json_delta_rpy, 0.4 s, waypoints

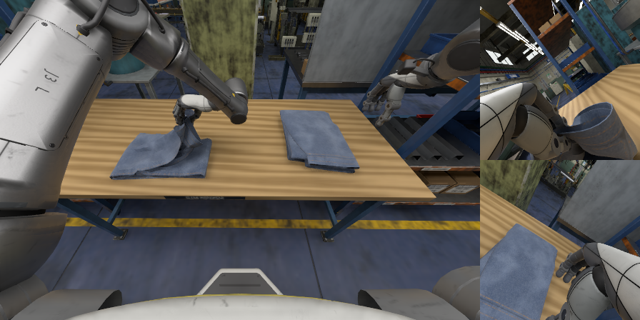R 558 -409 250, 0 0 -100, 98 -18 0, 63, tips 12 11 134, 25 91 136, 6 90 136, -11 91 132. L 651 214 162, 0 54 -84, 0 -84 -54, 3, tips 16 -36 135, 25 -55 136, 7 -56 137, -11 -52 132. Base. Head 0 49. Camera 134 -3 525, 66 0 -75, 0 -100 0

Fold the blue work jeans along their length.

{"right": {"position": {"x": 0.0, "y": 0.4, "z": 0.3}, "thumb": {"thumb_x": 0.3, "thumb_y": -0.2, "thumb_z": 0.0}, "index": {"index_x": 0.0, "index_y": -0.7, "index_z": 0.0}, "middle": {"middle_x": 0.0, "middle_y": -0.5, "middle_z": 0.0}, "ring": {"ring_x": 0.0, "ring_y": 0.5, "ring_z": -0.7}}, "left": {"position": {"x": -0.6, "y": -10.1, "z": -13.7}, "rotation": {"roll": 2.2, "pitch": 0.1, "yaw": -0.5}, "grip": 0.00, "thumb": {"thumb_x": 1.9, "thumb_y": -17.5, "thumb_z": -5.9}, "index": {"index_x": -2.5, "index_y": 9.8, "index_z": -3.8}, "middle": {"middle_x": -1.3, "middle_y": 7.0, "middle_z": -3.2}, "ring": {"ring_x": 0.0, "ring_y": 0.6, "ring_z": -0.3}}, "base": {"forward": 0.0, "left": -0.2, "turn_left": 0.0}, "head": {"pan": -0.1, "tilt": 0.0}}
